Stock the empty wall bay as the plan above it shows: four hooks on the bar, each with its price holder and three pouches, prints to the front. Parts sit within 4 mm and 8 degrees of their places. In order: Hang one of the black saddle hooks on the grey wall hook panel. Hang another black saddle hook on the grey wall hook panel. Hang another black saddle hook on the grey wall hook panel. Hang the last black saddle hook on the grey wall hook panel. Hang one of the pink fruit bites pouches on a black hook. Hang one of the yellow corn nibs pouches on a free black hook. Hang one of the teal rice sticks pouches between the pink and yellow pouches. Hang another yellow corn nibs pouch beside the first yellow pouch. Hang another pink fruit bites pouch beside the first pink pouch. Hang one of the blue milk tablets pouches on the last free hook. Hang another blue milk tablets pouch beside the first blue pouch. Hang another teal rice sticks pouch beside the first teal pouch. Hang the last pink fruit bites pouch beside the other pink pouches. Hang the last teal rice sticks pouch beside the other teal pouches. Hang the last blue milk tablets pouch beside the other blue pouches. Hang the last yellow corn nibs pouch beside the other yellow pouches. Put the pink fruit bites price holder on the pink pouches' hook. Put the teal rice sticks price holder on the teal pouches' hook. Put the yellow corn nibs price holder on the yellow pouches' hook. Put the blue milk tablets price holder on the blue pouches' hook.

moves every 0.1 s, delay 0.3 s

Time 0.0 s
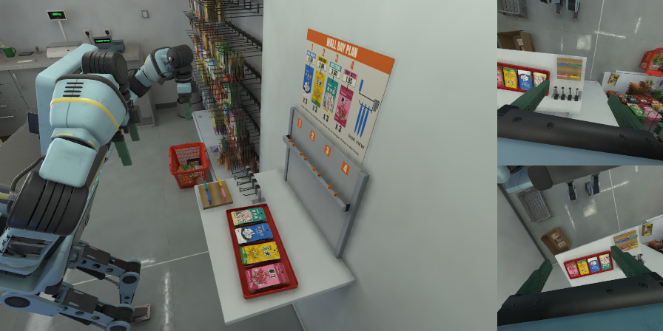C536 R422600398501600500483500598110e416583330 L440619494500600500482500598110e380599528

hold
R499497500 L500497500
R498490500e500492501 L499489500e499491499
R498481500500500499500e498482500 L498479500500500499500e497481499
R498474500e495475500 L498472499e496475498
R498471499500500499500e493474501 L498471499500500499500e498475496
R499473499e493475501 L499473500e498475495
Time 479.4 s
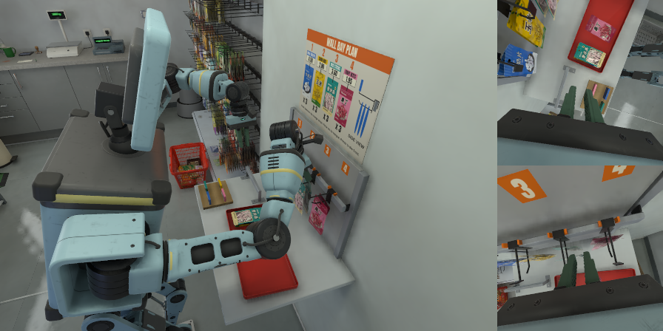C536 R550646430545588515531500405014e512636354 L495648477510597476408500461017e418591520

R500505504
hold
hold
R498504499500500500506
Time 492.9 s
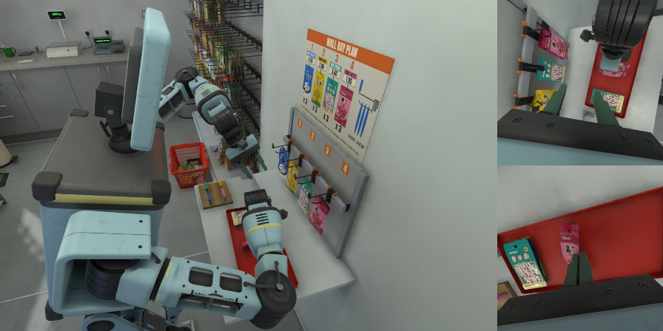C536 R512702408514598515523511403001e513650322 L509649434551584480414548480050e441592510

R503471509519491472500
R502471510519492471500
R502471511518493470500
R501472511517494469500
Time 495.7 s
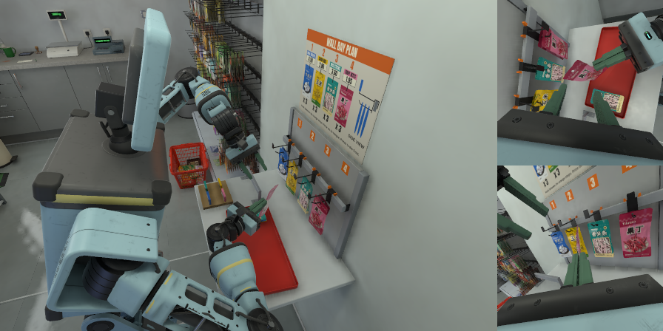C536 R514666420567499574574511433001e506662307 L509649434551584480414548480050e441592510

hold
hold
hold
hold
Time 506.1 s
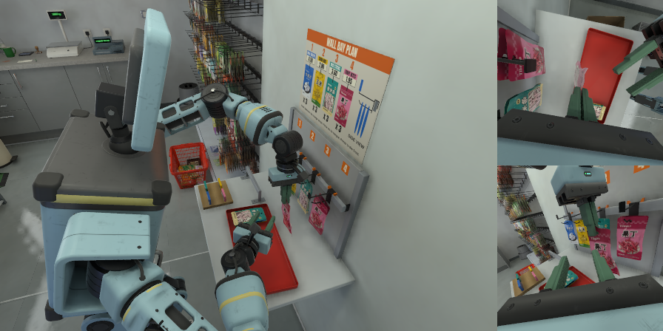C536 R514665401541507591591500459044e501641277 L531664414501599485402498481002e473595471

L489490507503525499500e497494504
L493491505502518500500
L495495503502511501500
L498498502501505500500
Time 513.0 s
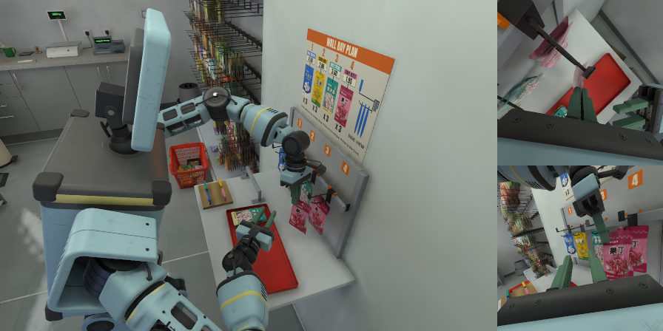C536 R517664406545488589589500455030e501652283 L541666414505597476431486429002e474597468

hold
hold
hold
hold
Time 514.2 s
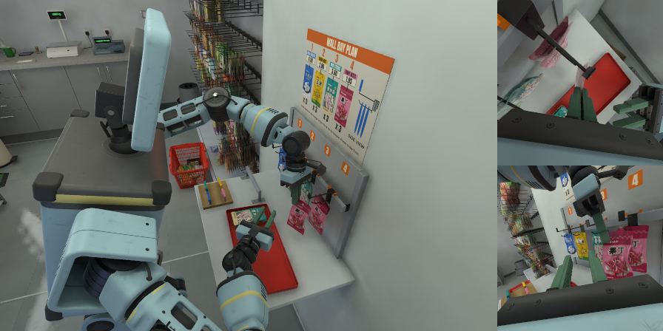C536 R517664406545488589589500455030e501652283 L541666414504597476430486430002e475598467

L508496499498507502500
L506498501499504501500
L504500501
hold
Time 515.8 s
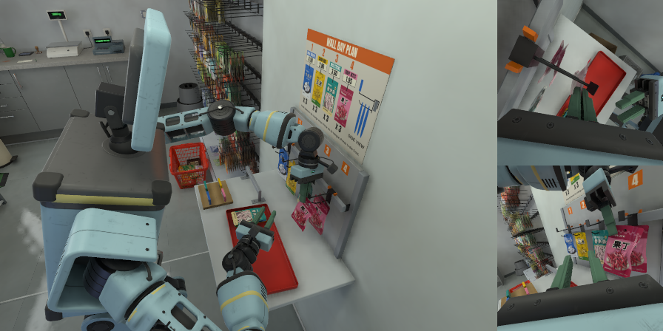C536 R517664406545488589589500455030e501652283 L547663413495595471420478445002e478605458

L501498502
hold
L501499501
hold
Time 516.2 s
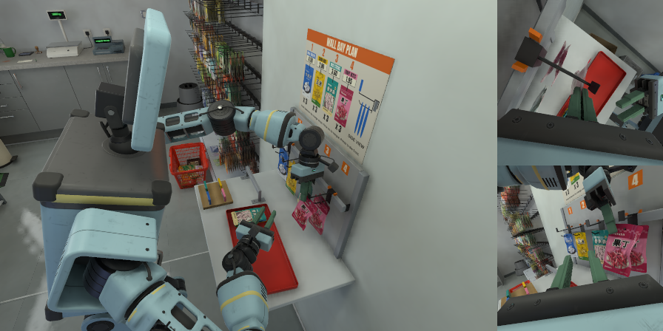C536 R517664406545488589589500455030e501652283 L548662414495595471420479445002e479605457

hold
hold
hold
L501501500
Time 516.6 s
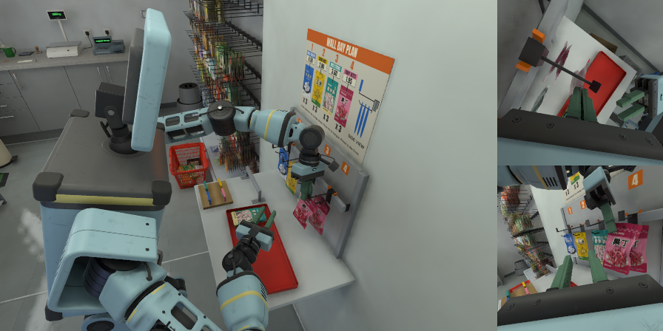C536 R517664406545488589589500455030e501652283 L548662414495595471420478445002e479605457

L502502500
L504502501
L505502502
L504503501
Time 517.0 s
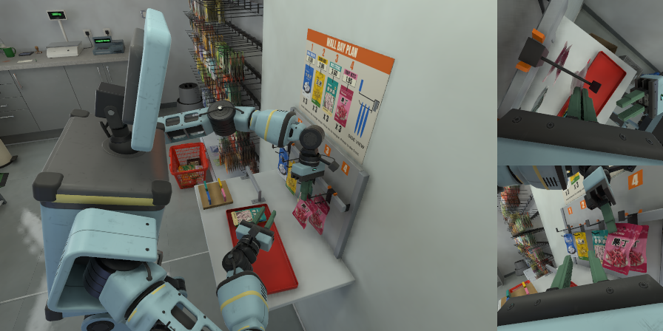C536 R517664406545488589589500455030e501652283 L548662414495595471420478445002e479605457

L504503501
L504502501
L503502501
hold
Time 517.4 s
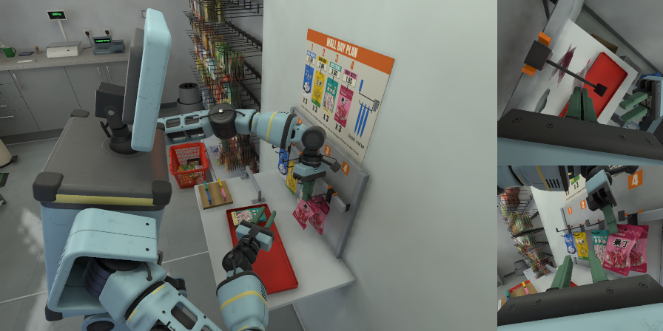C536 R517664406545488589589500455030e501652283 L550663415494595471420478445002e479607454

hold
hold
hold
hold
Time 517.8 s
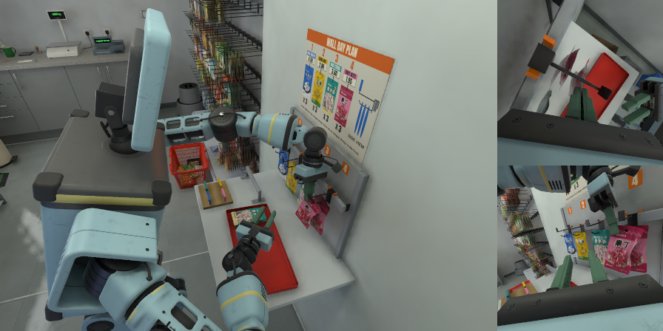C536 R517664406545488589589500455030e501652283 L551664415494595471420478445002e480609452

hold
hold
hold
hold
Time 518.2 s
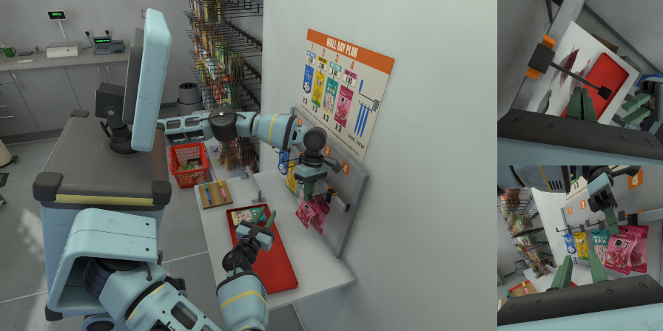C536 R517664406545488589589500455030e501652283 L551664415495595471420478445002e480609452

R498504508495501508495e509492509 L502501500501499497500
R494509517490501516500e518484519 L504502500502499494500
R491512523486501520500e525476528 L505502501502499492500
R491516523484502522500e526473534 L506503502502499492500
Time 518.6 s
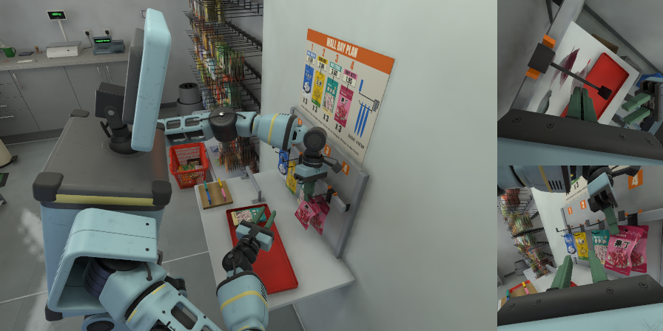C536 R517664406545488589589500455030e501652283 L551664415495595471420478445002e480609452

R491517522483503524500e525471538 L506503501503500492500
R491518522483504525500e522470542 L506502500502501492500
R491521523481506526500 L506501501502502493500
R490523524480508526500 L507499503502503494500
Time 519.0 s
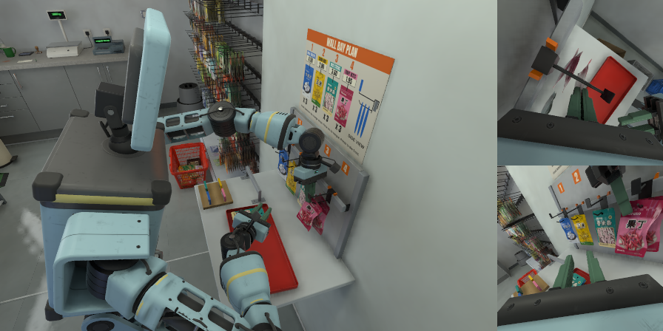C536 R514669415546517587586515452025e510643294 L553665415505596474419488443002e479606458

R490525523478510527500 L507500503502504495500
R491527522477512527500e504485557 L505501502501503496500
R491528522475514527500e498509556 L504500501500503497510
R490530520475515525500e492520556 L502500501500502498506
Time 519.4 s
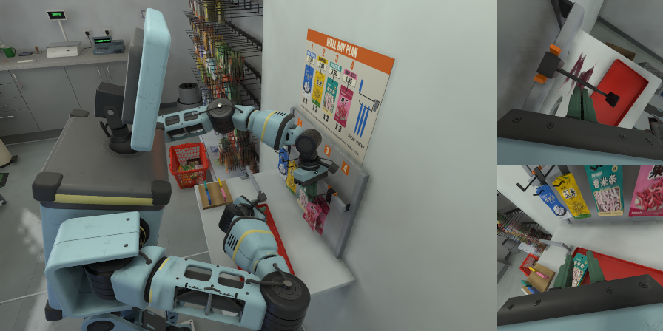C536 R511676423540551576575529441025e518631314 L555665416513596477417498444002e478604460

R490530518476515522500e488515556 L501500500
R493527517476515519500 L500499499
R493526515478514517500 L498501499500500500505
R495522512481512514500 L497500499
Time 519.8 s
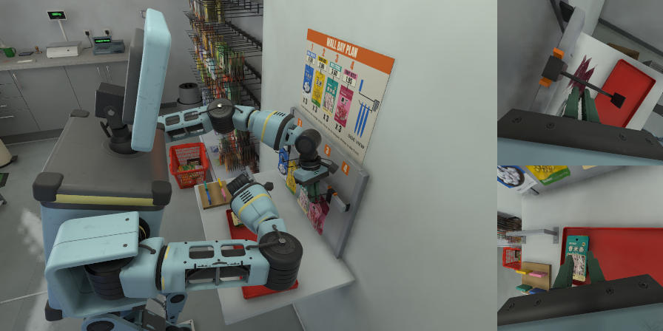C536 R507689433525586545550528418025e517632338 L557666417517596477414503448007e478604461

R497516508486509509500 L497500498500500500507
L497501498
L498498499
L498493500
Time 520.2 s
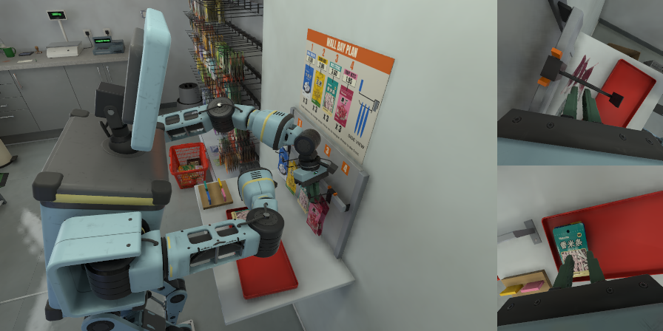C536 R503701441503600506524505403025e509636361 L557666416518596477414504449011e478604461

L497488502
L496483505e496486504
L497481505
L498485503
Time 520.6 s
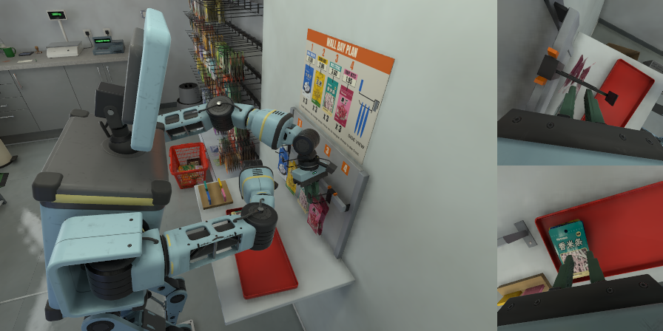C536 R503703441500600500521500402025e507637365 L556664416518596477414503449017e477603462

L498492501
L499497501
L500499501
hold
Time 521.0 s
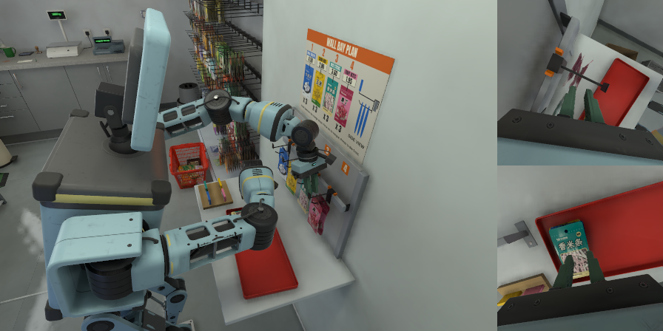C536 R503703442500600500521500402025e507637365 L554657418518596477414503449017e476598464

hold
hold
hold
hold
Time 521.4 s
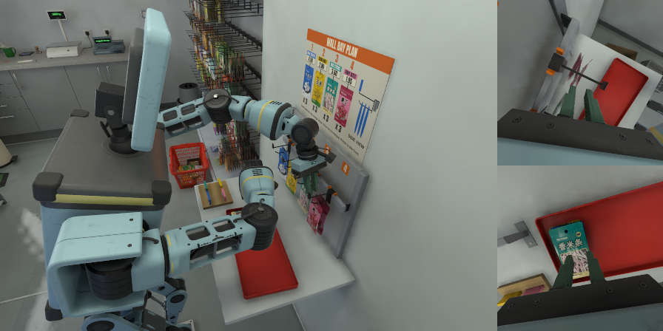C536 R503703442500600500521500402025e507637365 L554657418518596477414503449017e475597464

hold
hold
hold
hold
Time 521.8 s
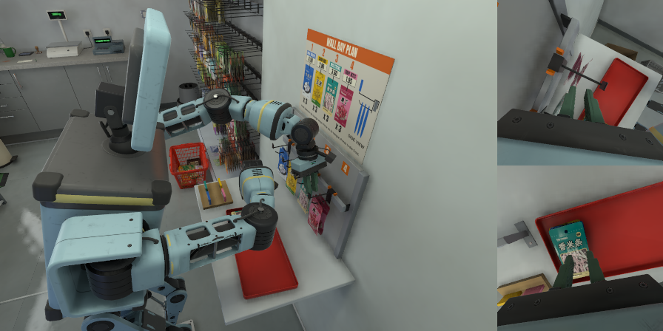C536 R503703441500600500521500402025e507637365 L554657418517596477414503449017e475597464

hold
hold
hold
hold
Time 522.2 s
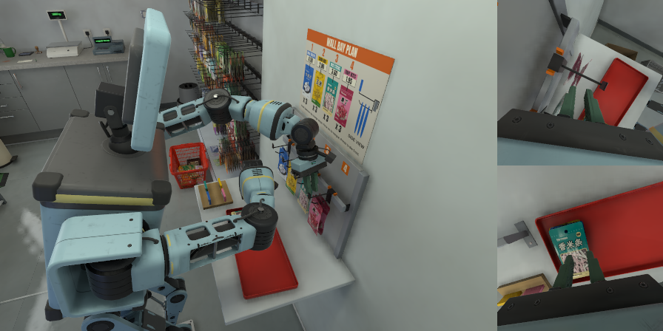C536 R503703441500600500521500402025e507637365 L554657418517596477414503449017e475597464

hold
hold
R500506499500499500505
R500512497500498500500
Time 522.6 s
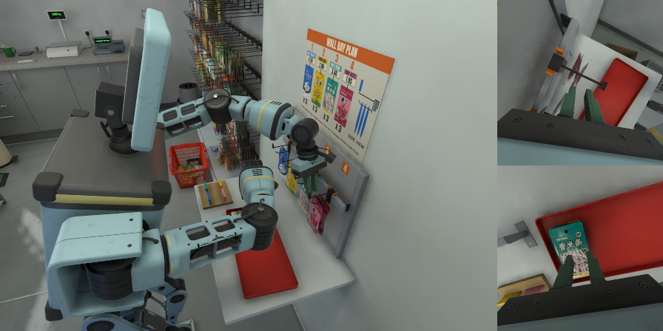C536 R503703441500600500521500402025e507637365 L554657418517596477414503449017e475597464

R500518496500498500500
R500519496500498500500
R500516497500498500500
R501512498
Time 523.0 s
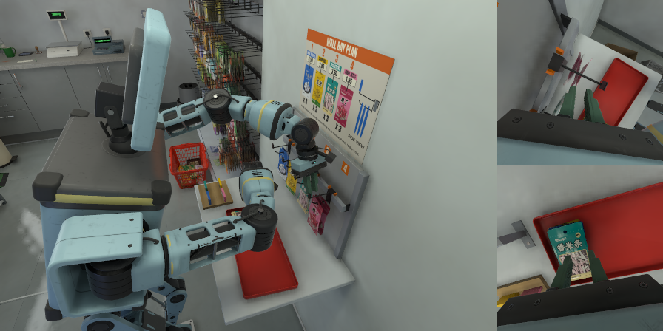C536 R503705441500600500522500402030e507638364 L554657418517596477414503449017e475597464

R501508496
R502504493
R502502490
R502501488
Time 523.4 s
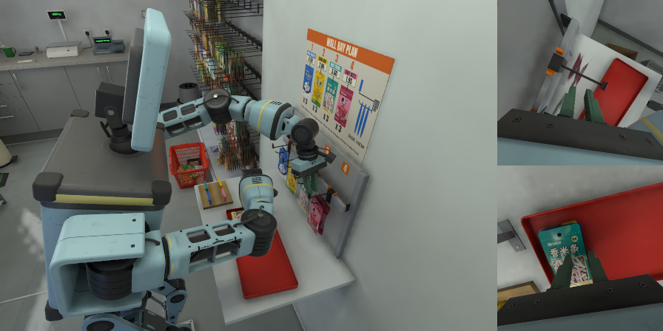C536 R503712440500600500524500403030e506642364 L554657418517596477414503449017e475597464

R503500487
R503500488
R503500488
R503500488e506496489
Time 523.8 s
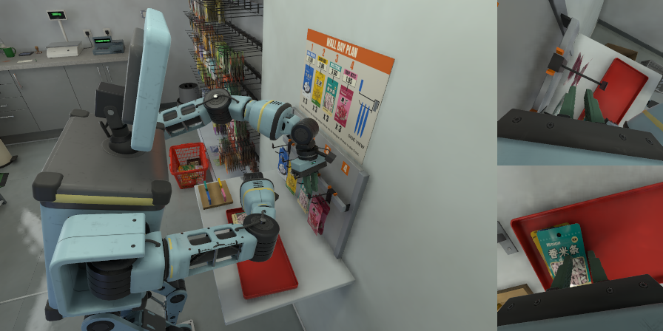C536 R504713436500600500524500403030e508643360 L554657418518596477414503449017e475597464

R503500488
R503500488
R502501491
R502500494
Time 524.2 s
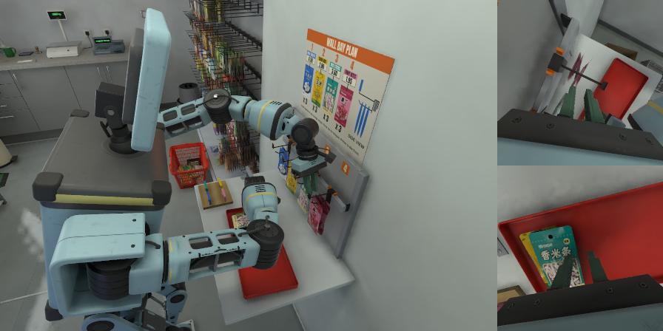C536 R505713430500600500524500403030e510642355 L554657418517596477414503449017e475597464

R501500497
R500500499
hold
hold
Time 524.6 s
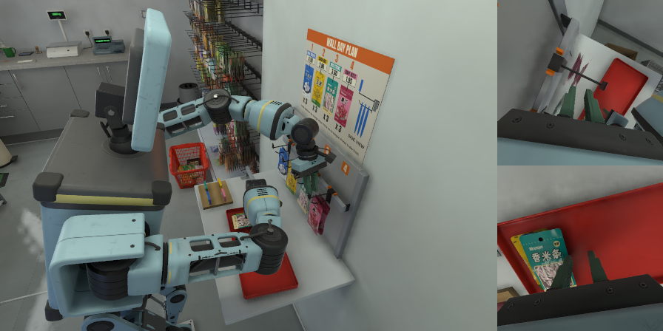C536 R507714426500600500524500403030e512642351 L554657418518596477414503449017e475597464

R500496500500500500540
R500491501500500500540
R499488506500500500540
R497488512500500501540
R495491520500500500535
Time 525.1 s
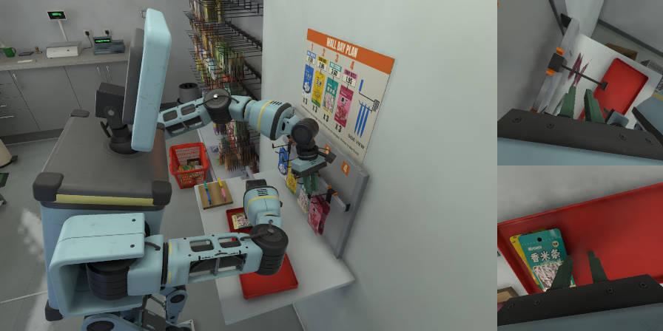C536 R507713426500600500524500403031e512641350 L554657418517596477414503449017e475597464

R494495526
R492497529500500500500
R493497528
R494498522
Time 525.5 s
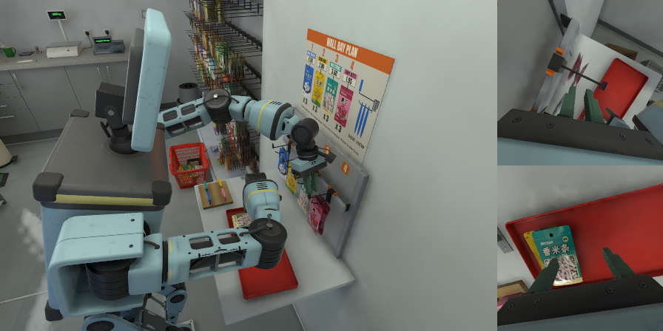C536 R505708431500600500524500403089e511639355 L554657418517596477414503449017e475597464

R496499514
R498500507
hold
hold
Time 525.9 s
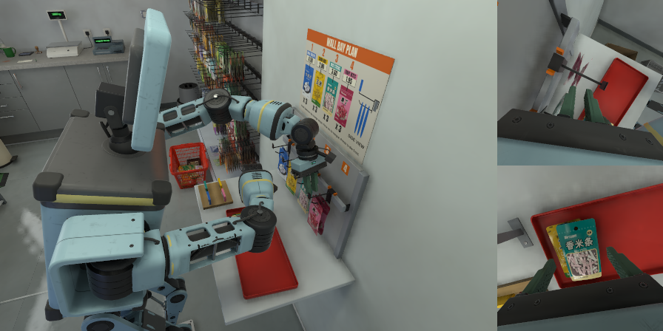C536 R502707442500600500524500403096e506640366 L554657418517596477414503449017e475597464

hold
R498503496
R496507493500501500500
R495512489500502500500e503503492
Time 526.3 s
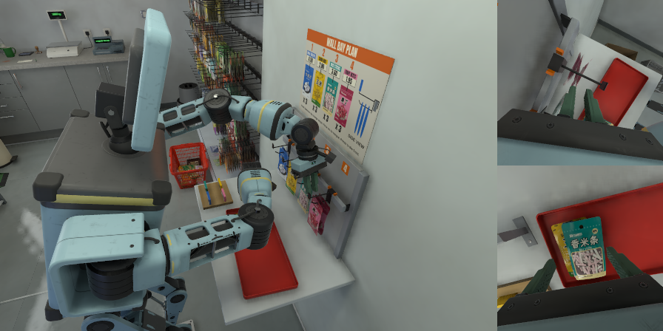C536 R502707444500600500524500403096e504640368 L554657418517596477414503449017e475597464

R495514488500502500500e503504491
R497514491e502506493
R499512494
R501507493
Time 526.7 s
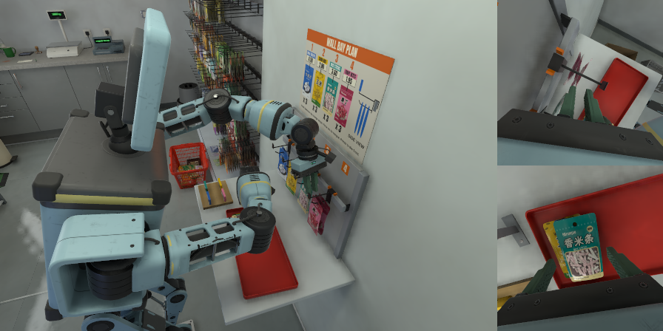C536 R500711441500600500523500403096e505641365 L554656418518596477414503449017e475597464

R501503491
R501501489
R502500489
R503500489
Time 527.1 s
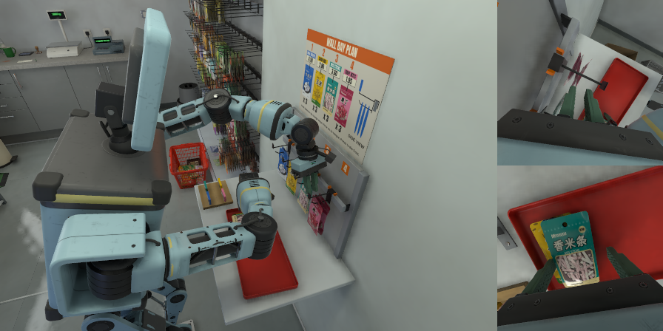C536 R500715437500600500522500403096e506643362 L554657418518596477414503449017e475597464

R503500488
R503500488
R503501488
R502501488
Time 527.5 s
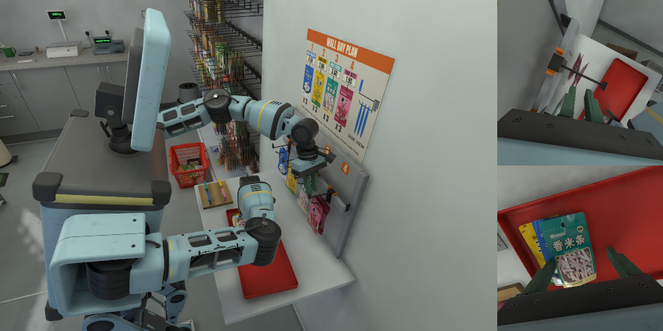C536 R501715433500600500522500402096e509643358 L554657418518596477414503449017e475597464

R502500489
R501500491
R502500494
hold
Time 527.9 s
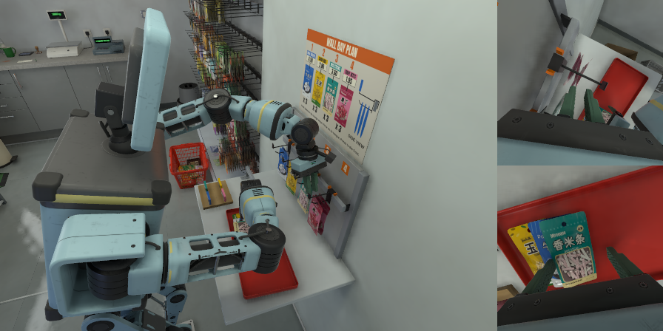C536 R502715428500600500522500402096e511643353 L554657418517596477414503449017e475597464

R500500499
hold
hold
hold
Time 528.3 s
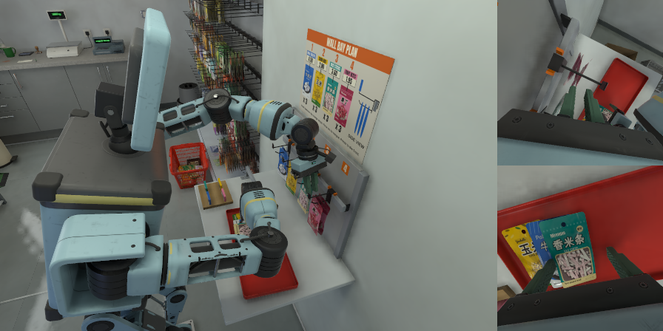C536 R502715425500600500522500403096e512643350 L554657418517596477414503449017e475597464

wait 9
R500500499
R501500497
R502499494
R502499491
R502500490
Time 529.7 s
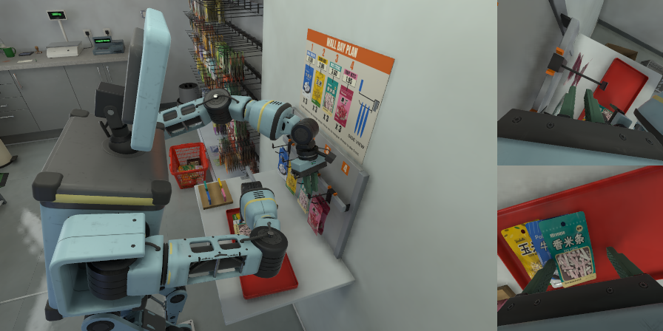C536 R502715425500600500522500403096e512643350 L554657418517596477414503449017e475597464

R502501489
R502500491
R501500494
hold
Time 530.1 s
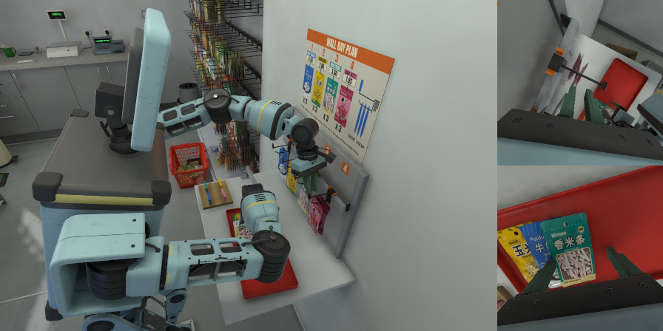C536 R503715421500600500522500402096e513643346 L554657418517596477414503449017e475597464

hold
R500500500
hold
hold
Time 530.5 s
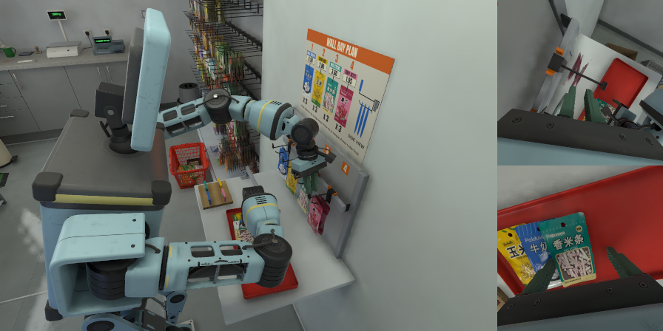C536 R504715419500600500522500402096e514643344 L554657418517596477414503449017e475597464

hold
R500497500
R501493500
R503490499e503491499
R505490497500500500460
R507493496500500500460
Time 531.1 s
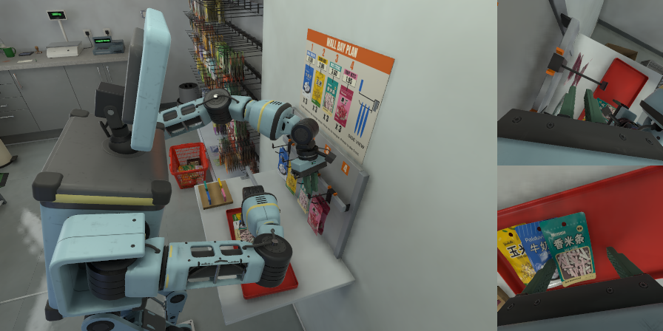C536 R504714419500600500522500402096e514643344 L554657418517596477414503449017e475597464

R508495495500500500460
R508497495499500500460
R505498497499500500467
R502499499
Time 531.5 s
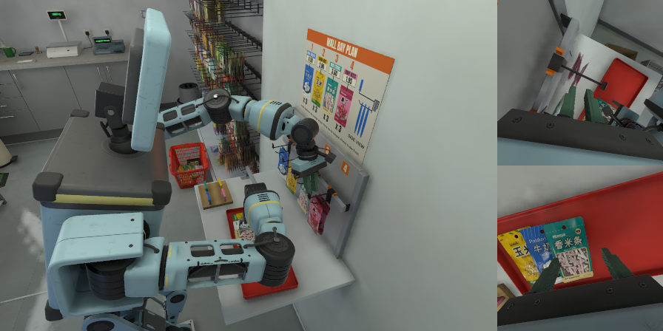C536 R506711418500600500522500403071e515639342 L554657418517596477414503449017e475597464

R501500499
hold
hold
hold
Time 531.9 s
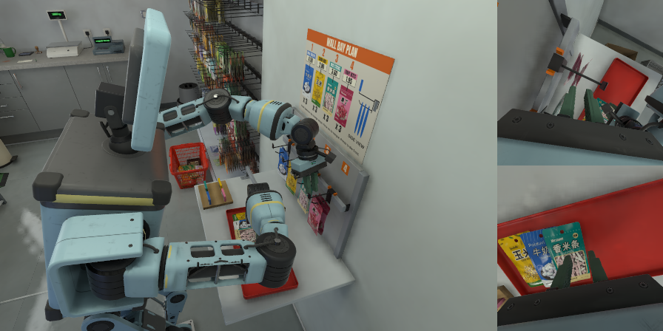C536 R508710417500600499522499402030e515639341 L554657418517596477414503449017e475597464

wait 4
R500505501 L497492499
R500510501501501500500 L492482499
R499514501 L483471500501501498500
R500515501500501500500 L475468501501503495500
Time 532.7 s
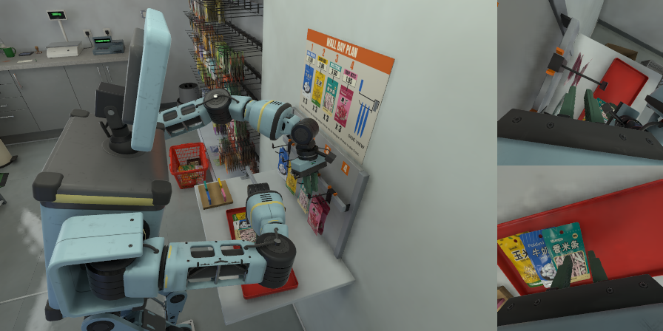C536 R508710416500600499522499402030e515639341 L554656418517596477414503449017e475597464

R500512501e498504502 L469476505502507491500e475468531
R500508500e499503501 L465488509503509488500
R500505500 L462496512504510487533
R500505500 L458502516504510486500
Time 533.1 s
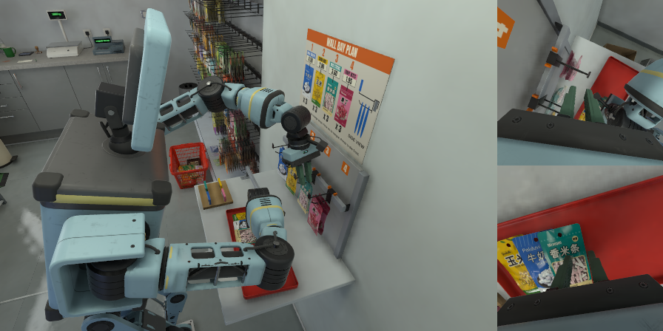C536 R508715417500600500521500402030e514642342 L548646418521595478413507450017e470589470

R500503500500500500484 L454506521505510486500
R500502500 L451510524505510487500
R500502500500500500478 L453512524505509489500e462499537
L463512519504507492500e474515535
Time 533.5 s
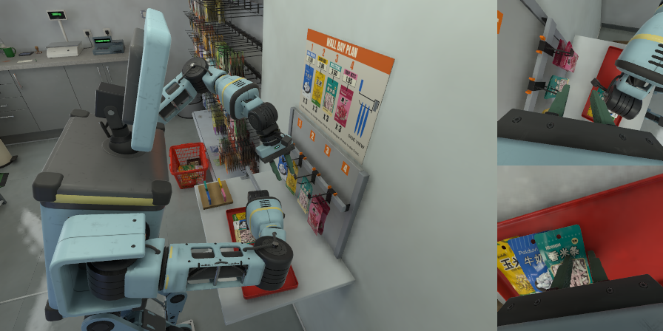C536 R508718417500600500521500402030e514643342 L529643424539590479411531466046e456577486

L476509513503505495500e487532533
R501501500500500500495 L490504507e496527521
R500501499 L498502503501500500500e500513508
R500501499 Le501501500
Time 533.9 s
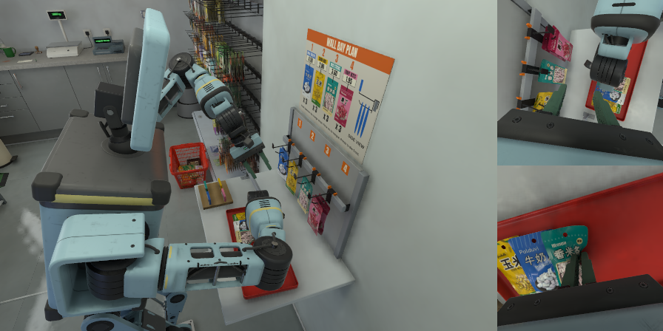C536 R508718417500600500521500402007e514643342 L511647433551584480414547479050e441577502

L500501499
hold
hold
hold
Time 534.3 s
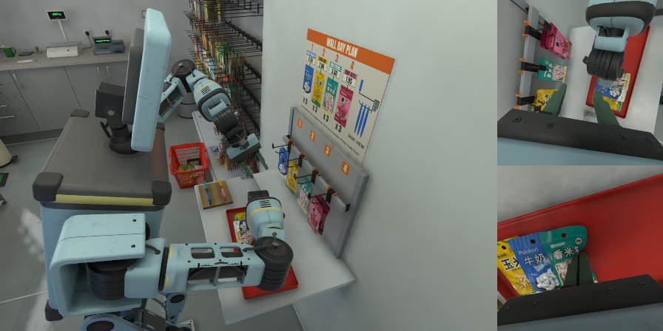C536 R508718417500600500521500402002e514643342 L510648434551584480414548480050e440585507

hold
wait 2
R500494500
R500485500
R501474501501500499500
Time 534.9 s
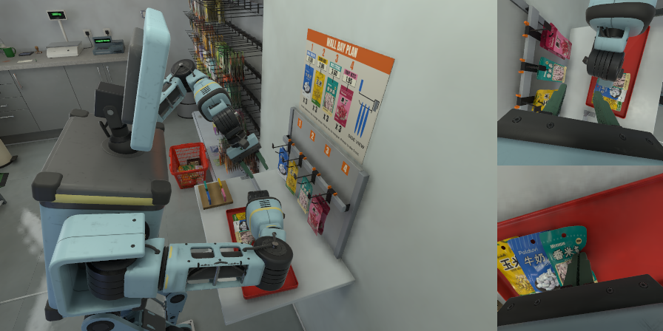C536 R508718417500600500521500402002e514643342 L510648434551584480414548480050e440584507

R501467502504499497500
R502466503510496490500
R504469504515494483500
R505471505519492479500
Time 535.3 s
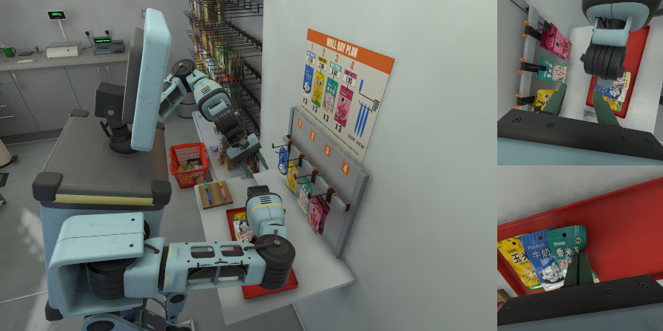C536 R508710417501600502521501402002e515640341 L510648434551584480414548480050e440584507

R506472505521491476500
R506472504521491474500
R505472504521491473500
R505471503520491472500
